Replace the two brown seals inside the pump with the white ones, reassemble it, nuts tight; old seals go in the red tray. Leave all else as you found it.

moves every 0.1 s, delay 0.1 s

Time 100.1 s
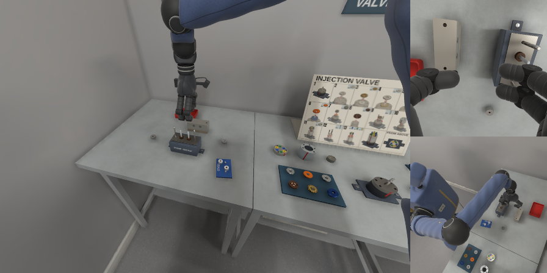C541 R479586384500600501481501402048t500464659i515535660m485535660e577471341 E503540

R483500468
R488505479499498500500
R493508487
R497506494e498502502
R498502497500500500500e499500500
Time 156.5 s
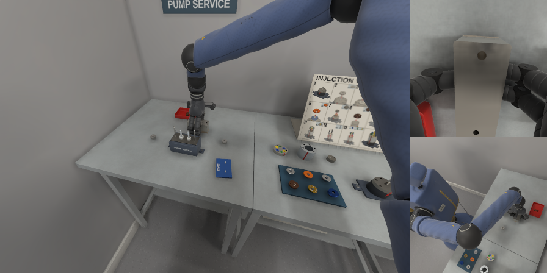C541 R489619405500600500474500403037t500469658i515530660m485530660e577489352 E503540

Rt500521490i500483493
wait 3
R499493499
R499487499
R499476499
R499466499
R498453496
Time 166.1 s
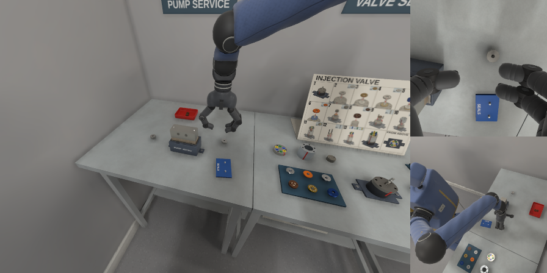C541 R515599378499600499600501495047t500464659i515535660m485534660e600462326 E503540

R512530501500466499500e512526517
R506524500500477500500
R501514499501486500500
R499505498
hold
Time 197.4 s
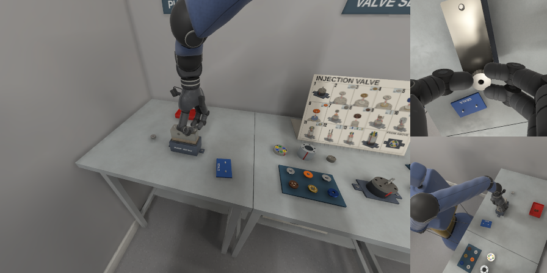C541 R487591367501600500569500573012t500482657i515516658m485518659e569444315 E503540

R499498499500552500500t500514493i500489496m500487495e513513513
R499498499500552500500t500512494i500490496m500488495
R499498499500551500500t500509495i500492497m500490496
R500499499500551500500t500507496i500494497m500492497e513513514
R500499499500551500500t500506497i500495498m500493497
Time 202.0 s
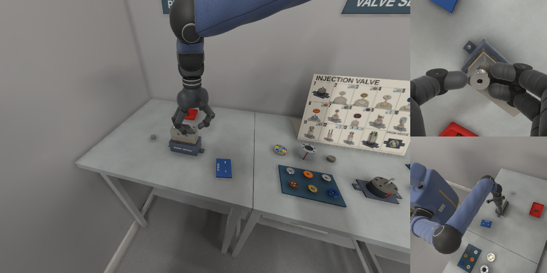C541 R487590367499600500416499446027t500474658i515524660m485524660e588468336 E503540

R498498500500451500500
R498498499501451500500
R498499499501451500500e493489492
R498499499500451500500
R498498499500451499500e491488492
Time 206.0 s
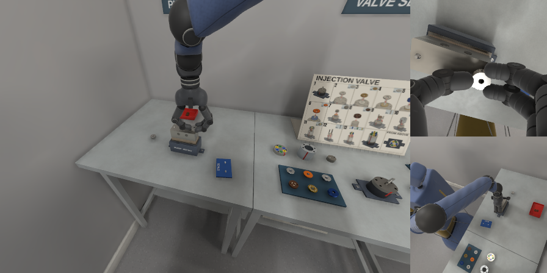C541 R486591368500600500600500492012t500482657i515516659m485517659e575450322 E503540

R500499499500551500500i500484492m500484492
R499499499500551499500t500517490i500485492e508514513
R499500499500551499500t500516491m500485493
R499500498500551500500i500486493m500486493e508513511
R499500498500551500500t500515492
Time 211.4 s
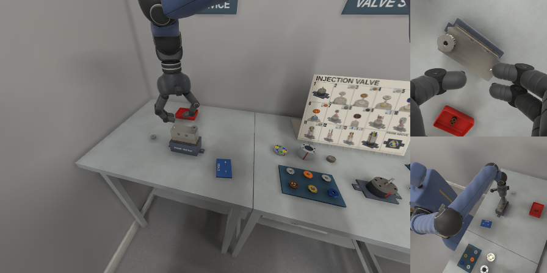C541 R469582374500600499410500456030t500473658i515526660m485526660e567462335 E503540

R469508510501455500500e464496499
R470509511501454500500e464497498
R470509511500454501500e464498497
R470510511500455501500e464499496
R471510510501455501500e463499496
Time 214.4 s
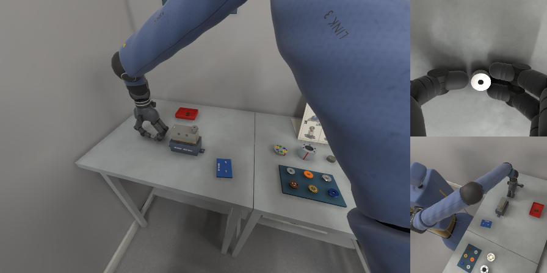C541 R434619388500600500597500476023t500476658i515522660m485522660e525479344 E503540

hold
Rt500504500i500496500m500496500
Rt500505497i500496498m500495498
Rt500514491i500490494m500488493
Rt500517489i500487492m500485491
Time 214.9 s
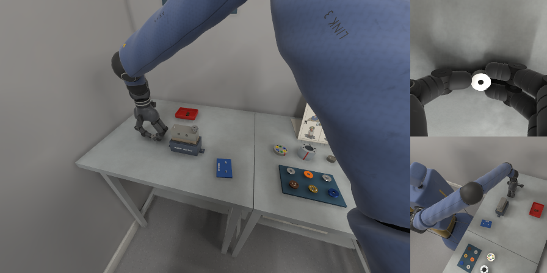C541 R434619388500600500597500476015t500481658i515517659m485519660e525479344 E503540

Rt500512493i500491495m500488493
Rt500510496i500492497m500488495
hold
Rt500509497i500493498m500489496
Rt500508497i500494498m500490496
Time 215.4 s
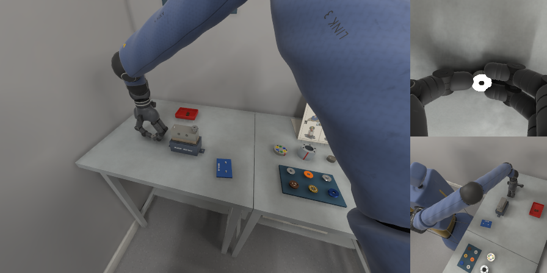C541 R434619388500600500597500476012t500482657i515516659m485519660e525479344 E503540

Rt500507497i500495498m500491496
Rt500506497i500496498m500492496
Rt500505498i500497499m500493497
Rt500504498
Ri500498499m500494497
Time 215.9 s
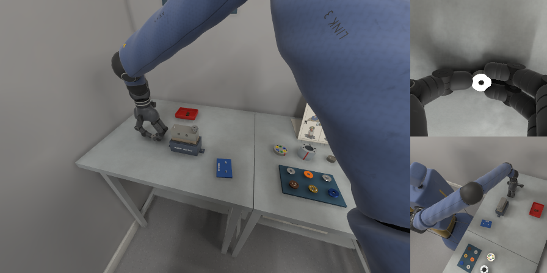C541 R434619388500600500597500476013t500481658i515516659m485518660e525479344 E503540

hold
hold
R500494499t500504498
R500488499500498500500
R500477499500491500500
R501469498500483500500
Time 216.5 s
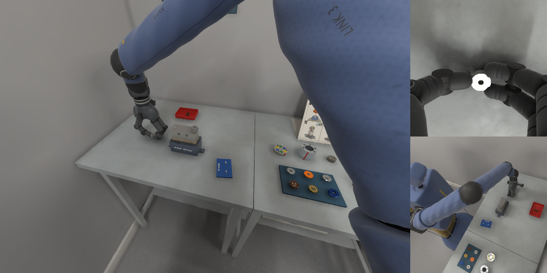C541 R434614388500600500598500481014t500481658i515516659m485518660e525476342 E503540

R506461496500473500500t500505498i500497499
R512457493500465500500t500506497m500493496
R521456489500460500500t500507497i500496498m500492496
R530459485500457500500e518458465
R537465482500455500500t500507496
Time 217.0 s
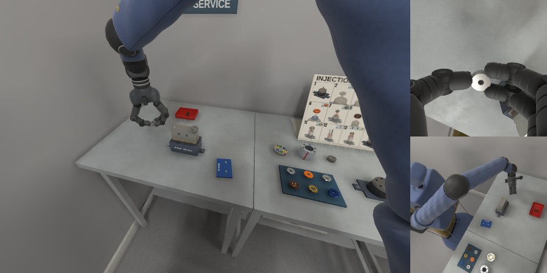C541 R443593384500600500590500544013t500481658i515516659m485518660e531456327 E503540

R540470480500455499500i500496498
R539477480499456499500
R536483482499456499500
R530494486499461499500e522488488
R522503489499467499500e517496499
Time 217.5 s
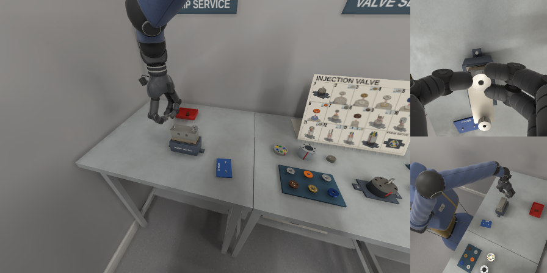C541 R461583375500600501537499593013t500481657i515516659m485518660e541442312 E503540

R512511493499476500500
R505512496500485500500
R500508497500493499500
R499502499t500506498
Rt500504498i500498499m500493496
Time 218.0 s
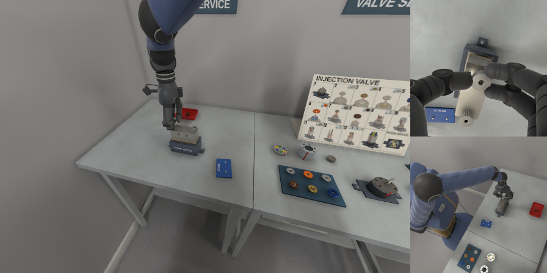C541 R466588373500600500506500600013t500481657i515516659m485518660e545441311 E503540

R500499499
R500499499500499500500m500494497
R499500499500493500500t500505498
R498502498500486500500
R498503498500483500500
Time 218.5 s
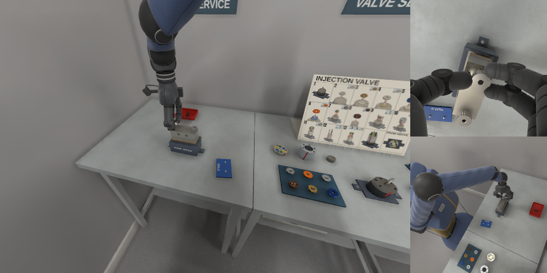C541 R466588373500600500499500600014t500481658i515516659m485518659e544441311 E503540

R498502498500485500500t500506497i500497499m500493496
R499502499500491500500t500507496i500496498m500492496
R499503499t500506497i500497499m500493497
R499502499501504500500
R499500499501510500500
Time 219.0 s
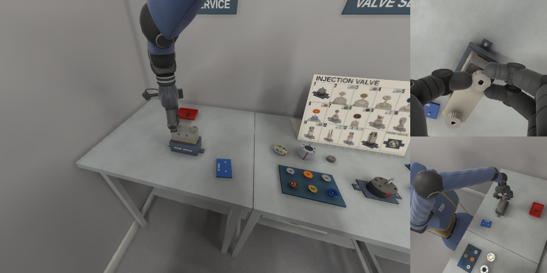C541 R466590372500600500484500599013t500481657i515516659m485518659e542441311 E503540

R499499499500519500500t500507497i500497499m500492496
R499499500500529500500
R499499500500541500500e512510515
R499499500500549500500t500508496i500495498m500491496
R498500500500552500500
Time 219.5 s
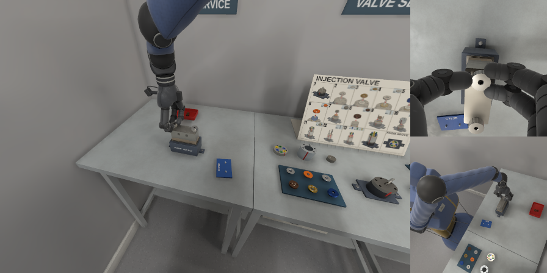C541 R466590373500600500542500591013t500481658i515516659m485518659e548444316 E503540

R499499500500553500500i500496498e515515519
R499499500500553500500m500492496
R499500500500554500500e514516519
R500499501500554500500t500507497i500497499
R500499500500553500500e512516518
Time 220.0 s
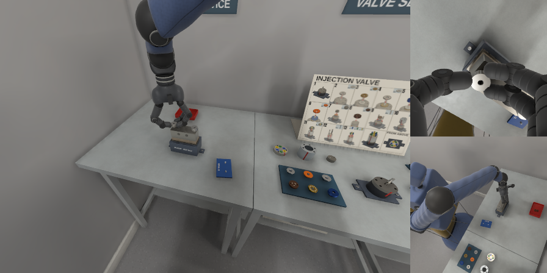C541 R465590373500600500599500515013t500481658i515515659m485518659e556452326 E503540

R500500500500553500500
R500500500500552500500
R500499500500551500500e510516515
R500499500500551500500
R501500500500551500500
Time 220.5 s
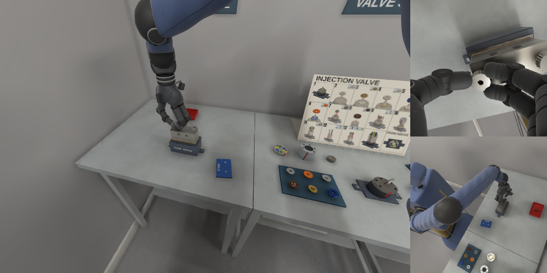C541 R466590374500600500569500428013t500481658i515516659m485518659e562460334 E503540

R501500499500551500500e509517514
R501500499500551500500i500498499m500493497
R501499499500551500500
R500500499500551500500e506516512
R500500498500551500500m500492496
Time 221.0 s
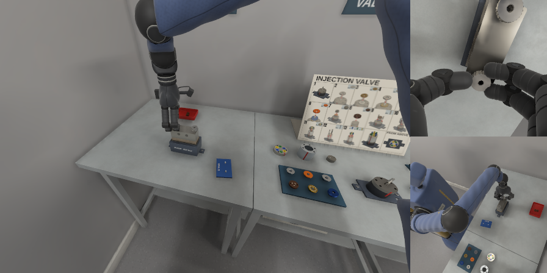C541 R467590374500600500482500402013t500481658i515516659m485519660e567468340 E503540

R500499498500551500500
R500500498500550500500e505516511
R500500498500550500500
R499499497500549500500e504514510
R499500498499549500500i500496499
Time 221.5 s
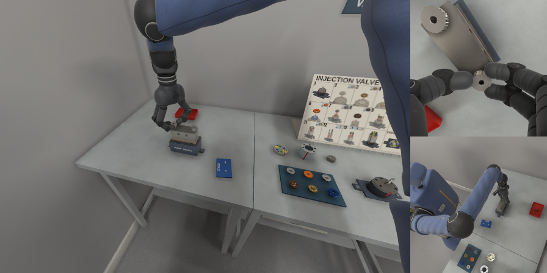C541 R467590373500600500411500455013t500482658i515516659m485519659e570476346 E503540

R499500498500549500500m500491496e502514509
R499499498500549500500
R498499498500549500500i500496498
R498499498500549500500e501513508
R498498498500548500500
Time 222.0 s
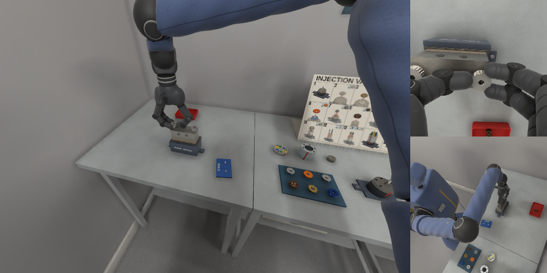C541 R467590372500600500406500535013t500482658i515516659m485518659e572482349 E503540

R498498498500548500500
R498498499500544500500e501511506
R499497499500527500500
R499498499500510500500
hold
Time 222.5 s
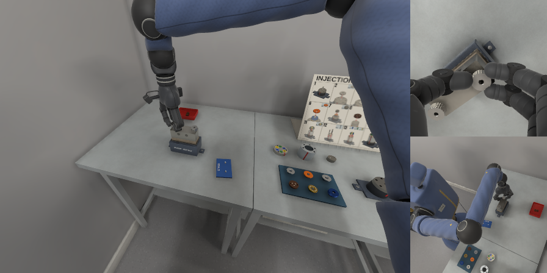C541 R466590372500600500450500586013t500481658i515516659m485518660e572487352 E503540

hold
R500498499500498500500t500504497i500498499m500494497e499496498
R500498500500495500500t500501499i500499499m500498499e498488494
R500498500500488500500t500499500i500501500m500501500e498487493
R500498500500479500500t500498500i500502500m500502500
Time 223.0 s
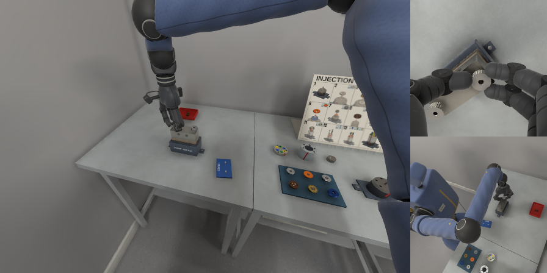C541 R466590372500600500443500582015t500480658i515517660m485519660e572484350 E503540

R500498500500466500500t500497500i500503500m500504500
R500499501500455500500t500496500i500505500m500505500
R500499500500450500500t500496500i500505500m500505500
R499499499500450500500i500504499m500502500e497488492
R499499500501451500500i500502500
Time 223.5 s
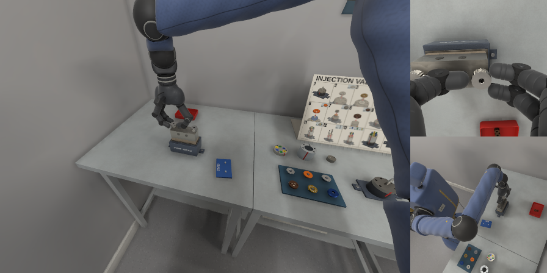C541 R467590373500600499402500518026t500475658i515524660m485525660e571478347 E503540

R498499500501451500500
R499499500500450500500e495487492
R499499500500450500500
R498499500500451500500e494486491
R498499500500451500500
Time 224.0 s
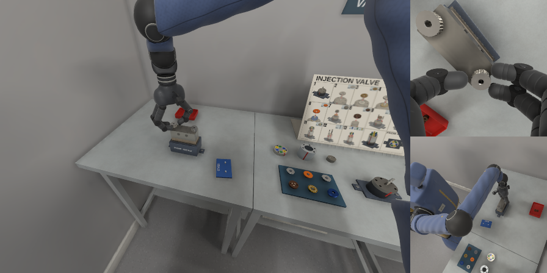C541 R466590373500600500426500433027t500475658i515525660m485524660e568471342 E503540

R498499500500450500500
R498499499500450500500e492486489
R498499499501449500500
R498498499501449500500
R498499499500448500500e491486489
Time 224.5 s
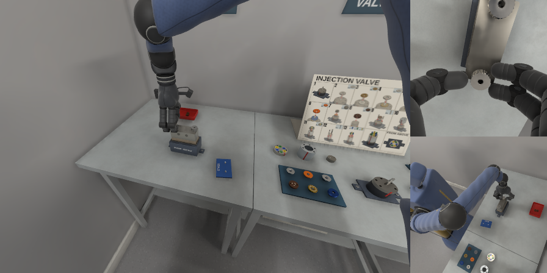C541 R466590374500600500509500400027t500475658i515525660m485524660e564463336 E503540

R499499499500448500500
R498499498500448500500
R498499498500448500500e489486486
R499499499501448500500
R498498499501448500500
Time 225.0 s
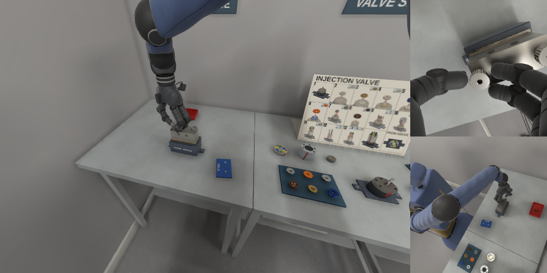C541 R466590373500600500587500451027t500475658i515525660m485524660e558454328 E503540

R498499498500448500500e487487486
R499499498500448500500
R500499498500449500500
R500499498500449500500e486488486
R499499498500448500500
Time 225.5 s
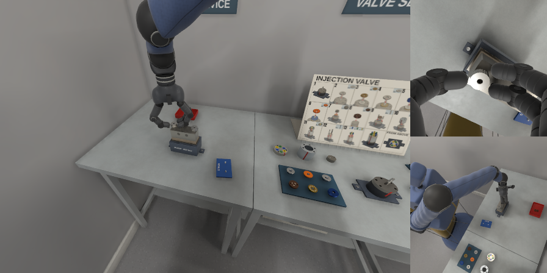C541 R466590373500600500591500542027t500475658i515525660m485524660e551447320 E503540

R499499498500448500500
R500499498500448500500
R500499499500448500500e483490484
R500499500500451500500
R500499499500468500500
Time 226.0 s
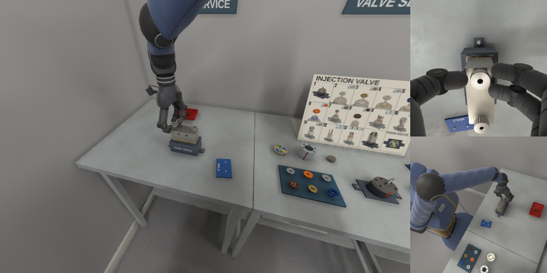C541 R466591373500600500526500597027t500475658i515525660m485524660e544442313 E503540

R499499499500487500500
hold
R499499499
hold
hold
hold
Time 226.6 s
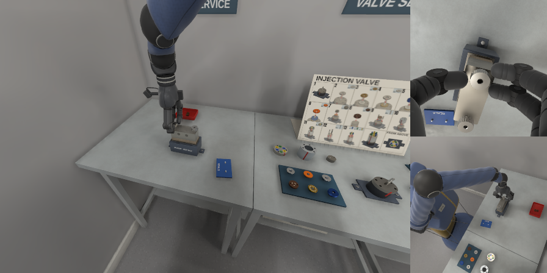C541 R466590373500600500507500600027t500475658i515525660m485524660e541440310 E503540

R498499499
hold
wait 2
R499499499501502500500t500505500i500495500m500495500
R499499499501505500500
R499499499500509500500i500495500
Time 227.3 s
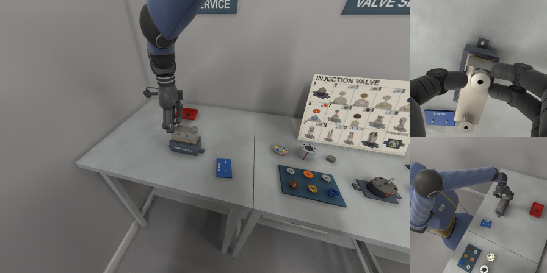C541 R466591373500600500509500600023t500477658i515523660m485522660e541440310 E503540

R499499499500514500500t500503500i500495500m500495500
R499499499500523500500t500498500i500501500m500499500e514510516
R498499499500533500500t500507496i500494497m500493497e522516524
R498500500500544500500t500516490i500487492m500487492
R499500500500550500500t500521487i500482490m500482490
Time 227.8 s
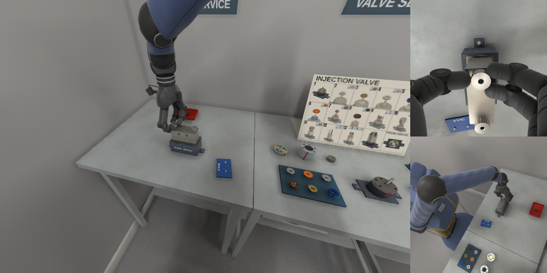C541 R466590373500600500549500587015t500480657i515518659m485518660e549446318 E503540

R499499500500553500500t500518489i500486493m500485492
R499498500500553500500t500518490m500484493e513515518
R499498499500553500500t500516492i500488495m500486494
R499498499500552500500t500515492i500489496m500487494
R500499499500551500500t500513493i500490496m500488495e510515516
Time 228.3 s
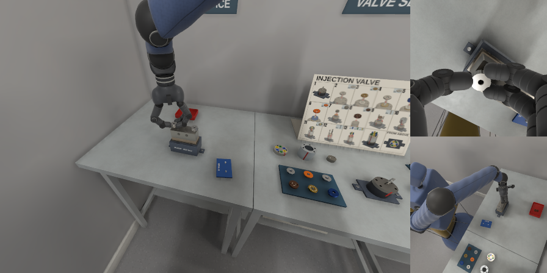C541 R465590373500600500600500509012t500482657i515516658m485517659e557454328 E503540

R500499499500551500500t500511494i500492496m500490495
R500499499500551500500t500508496i500495498m500493497
R500499499500551500500t500506496i500496498m500494497e509517516
R500499499500551500500t500505498i500497499m500495498
R499499499500551500500i500498499
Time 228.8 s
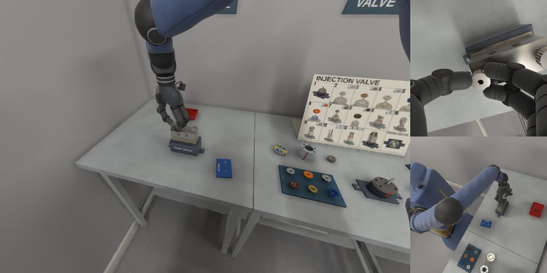C541 R466591373500600500572500431013t500481658i515516659m485517660e562460334 E503540

R500500499500550500500e507517513
R500500499500551500500t500506497
R499499498500551500500i500497499
R500500498500548500500e505515512
R500500498500545499500e501506505
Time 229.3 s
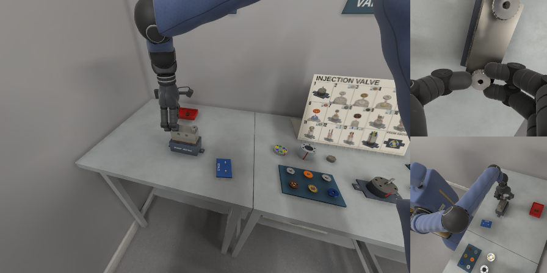C541 R466590374499600500478500402014t500480658i515516659m485517660e568470341 E503540

R499499498500545499500t500507497i500496498m500494497e500506504
R499499498500547500500
R499500498500549500500e506515511
R499500498500550500500
R499499498500549500500e505515510
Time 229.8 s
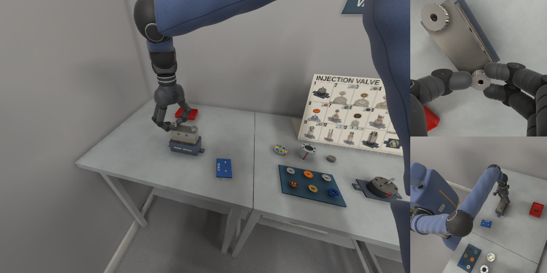C541 R466590373500600500412500453013t500481658i515516659m485517660e569475345 E503540

R499499498500549500500
R499499498500549500500e503514509
R499499498500549500500
R498499498500549500500e503514508
R498500498500549500500
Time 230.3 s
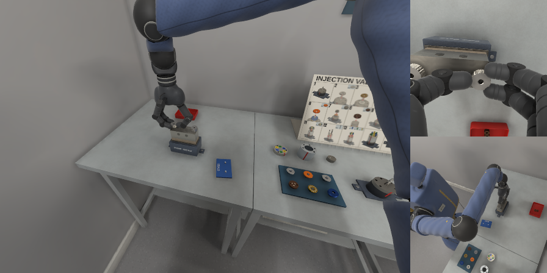C541 R467591373500600500409500541013t500481658i515516659m485518660e572483349 E503540

R498499499500549500500e502514508
R498499499500547500500
R499500499500532500500
R499499499500514500500
hold
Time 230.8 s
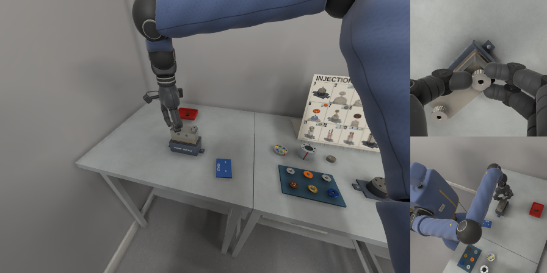C541 R466590372499600500460500592013t500481658i515516659m485518660e572488352 E503540

Ri500496499
Rt500504498i500498500m500495498
hold
hold
R500500500i500497499
hold
hold
R499499499t500506497i500496498m500494497
hold
hold
Ri500497499
hold
R499499499
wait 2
R499499499500499500500t500505498m500495498e499497498
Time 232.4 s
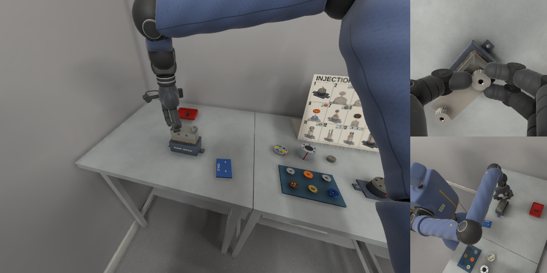C541 R466590372500600500460500592014t500481658i515517660m485518660e572488352 E503540

R500500500500496500500t500502499i500499499m500498499e499492496
R500500500500488500500t500499500i500501500m500501500e499492496
R500500500500479500500t500498500i500502500m500502500
R500500500500467500500t500497500i500503500m500504500
R500499500500456500500t500496500i500504500m500505500e498490494
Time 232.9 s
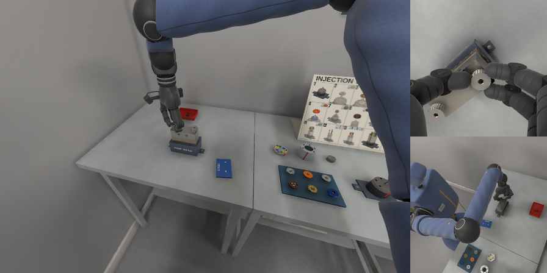C541 R466591373500600500441500580017t500479658i515519660m485519660e572484350 E503540

R499499499500451500500
R499498499500451500500i500503500e496487492
R499499500501451500500
R499499500501451500500
R499499500500451500500e495487492
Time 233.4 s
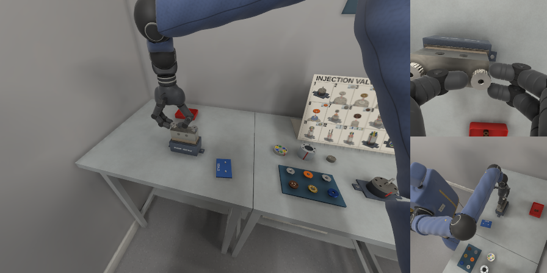C541 R467591373500600500400500504025t500475658i515523660m485523660e570477346 E503540

R499499500500451499500
R498498500500451500500
R498499500500450500500e494488491
R499499500500450500500
R498499499500449500500e492485489
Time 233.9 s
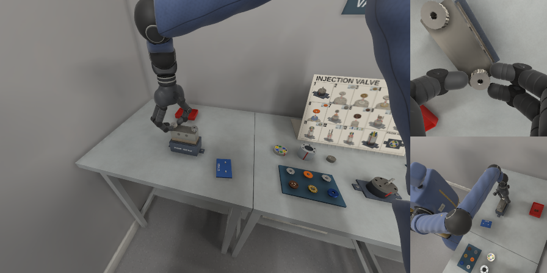C541 R466591373500600499435500424025t500475658i515523660m485523660e566469340 E503540

R498499499501449500500
R498499499501449500500
R498499499500449500500e491486488
R499499499500449500500
R498498499500449500500
